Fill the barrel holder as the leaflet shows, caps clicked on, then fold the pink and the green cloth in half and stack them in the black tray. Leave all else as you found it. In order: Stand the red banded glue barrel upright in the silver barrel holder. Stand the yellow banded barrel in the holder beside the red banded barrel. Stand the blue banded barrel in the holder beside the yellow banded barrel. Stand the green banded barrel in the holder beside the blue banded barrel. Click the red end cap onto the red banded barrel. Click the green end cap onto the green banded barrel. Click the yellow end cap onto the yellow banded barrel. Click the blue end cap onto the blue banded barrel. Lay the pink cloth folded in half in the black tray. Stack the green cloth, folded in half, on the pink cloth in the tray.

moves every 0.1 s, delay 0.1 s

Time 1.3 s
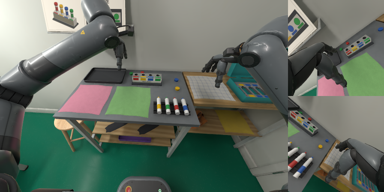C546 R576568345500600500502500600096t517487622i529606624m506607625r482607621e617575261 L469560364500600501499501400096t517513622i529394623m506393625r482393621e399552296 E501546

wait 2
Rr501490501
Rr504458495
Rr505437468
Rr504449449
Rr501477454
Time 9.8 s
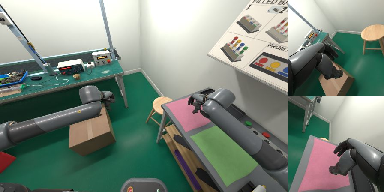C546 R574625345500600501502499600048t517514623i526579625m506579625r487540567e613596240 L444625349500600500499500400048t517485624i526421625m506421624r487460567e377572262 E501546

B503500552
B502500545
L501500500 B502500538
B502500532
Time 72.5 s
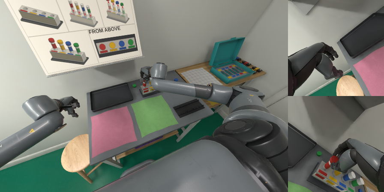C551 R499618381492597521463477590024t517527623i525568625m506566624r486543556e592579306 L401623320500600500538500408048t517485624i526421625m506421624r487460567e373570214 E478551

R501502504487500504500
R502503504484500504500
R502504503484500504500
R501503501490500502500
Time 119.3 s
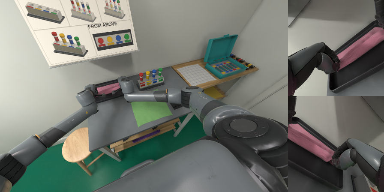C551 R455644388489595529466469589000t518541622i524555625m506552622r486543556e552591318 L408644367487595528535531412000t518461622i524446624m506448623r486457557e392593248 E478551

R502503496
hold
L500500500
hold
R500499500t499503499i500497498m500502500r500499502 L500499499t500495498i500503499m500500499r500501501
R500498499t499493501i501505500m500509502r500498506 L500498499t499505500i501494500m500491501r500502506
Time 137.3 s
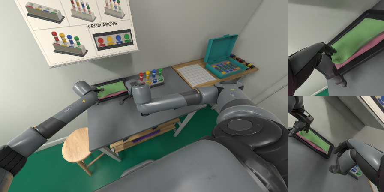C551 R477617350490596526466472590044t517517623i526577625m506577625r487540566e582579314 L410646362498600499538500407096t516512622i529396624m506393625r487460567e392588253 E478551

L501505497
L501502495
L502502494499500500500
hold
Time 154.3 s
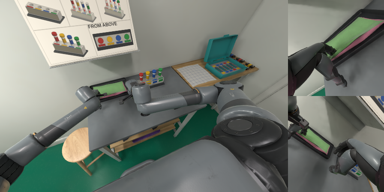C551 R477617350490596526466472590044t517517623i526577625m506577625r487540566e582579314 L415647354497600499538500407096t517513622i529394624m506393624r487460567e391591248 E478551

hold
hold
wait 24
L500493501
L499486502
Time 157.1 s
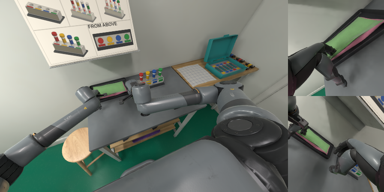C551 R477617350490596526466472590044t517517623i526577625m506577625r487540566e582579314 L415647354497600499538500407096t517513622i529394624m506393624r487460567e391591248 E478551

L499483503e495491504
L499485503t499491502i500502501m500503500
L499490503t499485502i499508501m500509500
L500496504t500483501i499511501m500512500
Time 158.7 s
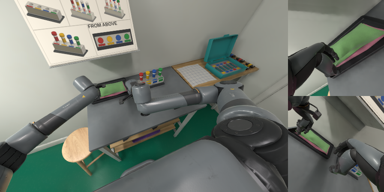C551 R477617350490596526466472590044t517517623i526577625m506577625r487540566e582579314 L415639361500600494537495407024t517473623i525434624m506432624r487460567e392586255 E478551

L500500504499500500500t501493498i500504499m500504499r500500499
L500500504498500500500t499505501i500497501m500499501r500500502
L500500505498500499500
L500500505r500500501
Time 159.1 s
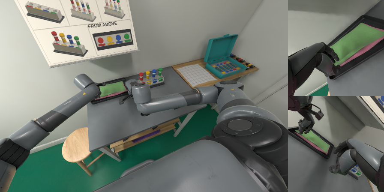C551 R477617350490596526466472590044t517517623i526577625m506577625r487540566e582579314 L415639363501600491537492408018t517469622i525436624m506435624r487460566e394586257 E478551

L500500504499499499500
L499500504
L500500504499500499500
L500500504498500499500
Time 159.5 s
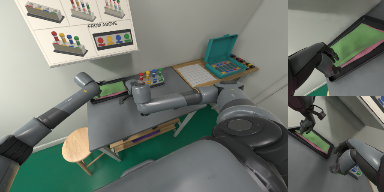C551 R477617350490596526466472590044t517517623i526577625m506577625r487540566e582579314 L415639365502599490538490408023t517473623i525434625m506434624r487460567e395585260 E478551

L500500503
L500500502499500500500
L500500501
hold
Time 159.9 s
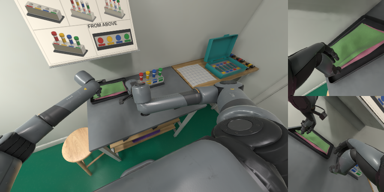C551 R477617350490596526466472590044t517517623i526577625m506577625r487540566e582579314 L415639366503599488538488408023t517473623i525434625m506434624r487460567e397585261 E478551

hold
L500506501
L500512501
L499514500
L499512500
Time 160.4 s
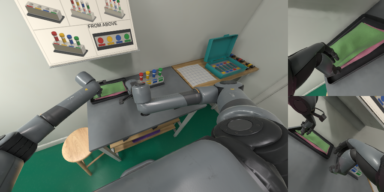C551 R477617350490596526466472590044t517517623i526577625m506577625r487540566e582579314 L415642366503599488538487408023t517473623i525434625m506434624r487460567e398585262 E478551

L500508500
L500504500t500498500i500503500m500502500
L500502500501500500500t500496500i500505500m500504500
L501501500502500501500i499505500m500504500
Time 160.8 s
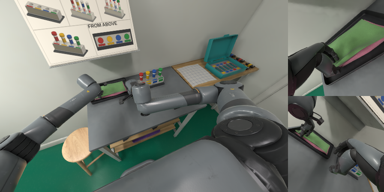C551 R477617350490596526466472590044t517517623i526577625m506577625r487540566e582579314 L414646367503599488538488408022t517472623i525434625m506434624r487460567e399587262 E478551

L501500499503500502500t500497500i499506500m500505500
L500500499504500502500t500497500i499506500m500505500
L500501499505500501500t500497500i499506499m500505500
L500501499505501501500t500497500i499506499m500505500
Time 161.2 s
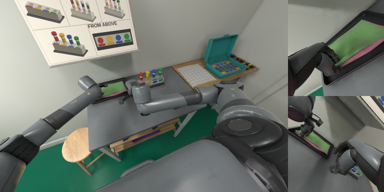C551 R477617350490596526466472590044t517517623i526577625m506577625r487540566e582579314 L415646367501600492538492408011t517468623i525441625m506440624r487460567e398588260 E478551

L500501499504501502500t500497500i500505500m500505500
L500501500503500502500t500497500i500504500m500505500
Lt500496500i500505500m500505500
L500501500501500500500t500496500i500505499m500505500
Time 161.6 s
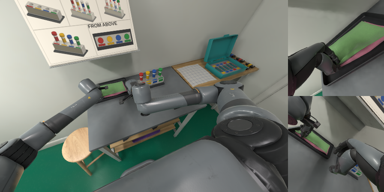C551 R477617350490596526466472590044t517517623i526577625m506577625r487540566e582579314 L415646367498600498538499407002t517465623i524447625m506446625r487460567e397589258 E478551

L499501501t500495500m500505500
L498501503500501500500t501496499i500502499m500502499
L498501505500503500500t501490497i500505498m500504497r500500499
L498502507500505500500t502485495i499508497m500507496r500500497
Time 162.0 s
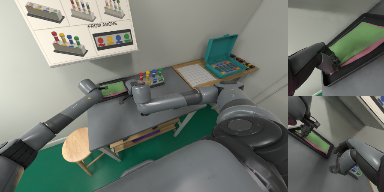C551 R477617350490596526466472590044t517517623i526577625m506577625r487540566e582579315 L414646367498600499537500407000t516466624i524449625m506449626r487460567e397589258 E478551

L497501509500505500500t502484495i499509497m500508496e501493507
L496501510500505500500r500500497
L496500511500506500500r500500497
L498500510500506500500r500500497
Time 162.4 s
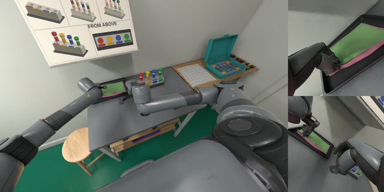C551 R477617350490596526466472590044t517517623i526577625m506577625r487540566e582579314 L413647371498600499530500405000t517465624i524449625m506450625r487460564e398587261 E478551

L498499510500505500500r500500497
L498499509500505500500r500500497
L498499506
Li499509497r500499498
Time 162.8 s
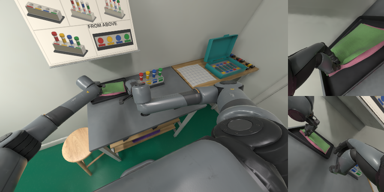C551 R477617350490596526466472590044t517517623i526577625m506577625r487540566e582579314 L412647375498600499522499402000t517465624i524450625m506450625r487459560e400585264 E478551

Lr500499498
hold
Lr500499499
L501500498t501490497i500502499m500501498r500500502
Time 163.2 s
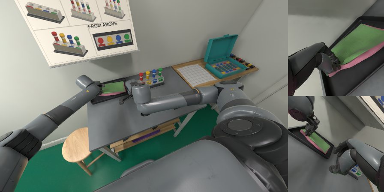C551 R477617350490596526466472590044t517517623i526577625m506577625r487540566e582579314 L412646376498600499521499402000t517465624i524450625m506450625r487458557e400585264 E478551

L501499497t501501499i501491501m500490500r500501505
L500498497t500509500i501486500m500485500r500503507
L500498497t500512500i501484500m500484500r500502507
L501498497t500509500m500490500r500500505
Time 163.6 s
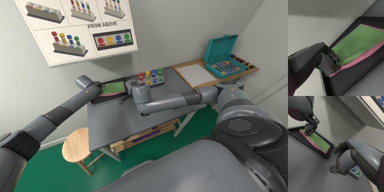C551 R477617350490596526466472590044t517517623i526577625m506577625r487540566e582579314 L412646375498600499521500402013t517469624i525440625m506438625r487460563e399585263 E478551

L501498497m500496500
L501496496i500499499
L501493494t500501500i500499499m500499500
L501487492t500502500i500498500m500498500
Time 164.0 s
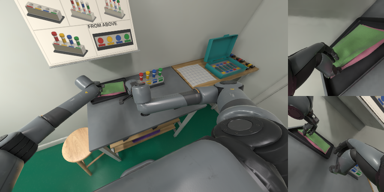C551 R477617350490596526466472590044t517517623i526577625m506577625r487540566e582579314 L413645373498600499521500402026t517475623i525432625m506432624r487460567e398585262 E478551

L500483489501499500500t500503500i500497500m500497500
L496483485505497501500t500503500i500497500m500497500
L491486481509494503500
L489489478512492503500
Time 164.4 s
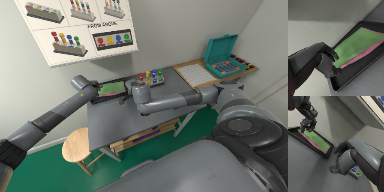C551 R477617350490596526466472590044t517517623i526577625m506577625r487540566e582579314 L411638368496600505524505403032t517477623i526429624m506429624r487460567e393585256 E478551

L488490478513491503500
L490493483511493503500e490506475
L494496489507495502500
L497498494504497501500
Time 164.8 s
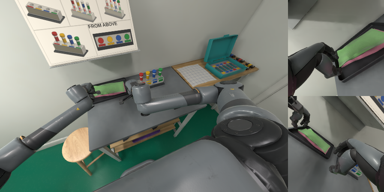C551 R477617350490596526466472590044t517517623i526577625m506577625r487540566e582579315 L407634360490597521534523409033t517478623i526428624m506428624r487460567e387589244 E478551

L498499497
L499499499501499500500
hold
hold
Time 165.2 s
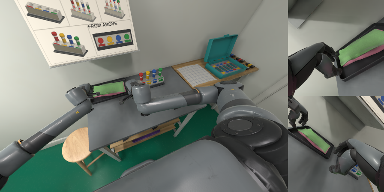C551 R477617350490596526466472590044t517517623i526577625m506577625r487540566e582579314 L406633359489597523537526411033t517478623i526428624m506428624r487460567e386589241 E478551

Li500499500
Lt515496501i501489501m500495502r500500501
Lt540475493i503468497m500478503r500501515
Lt551454478i505448486m500445495r499474546
Lt536440462i506445474m500431479r494423546
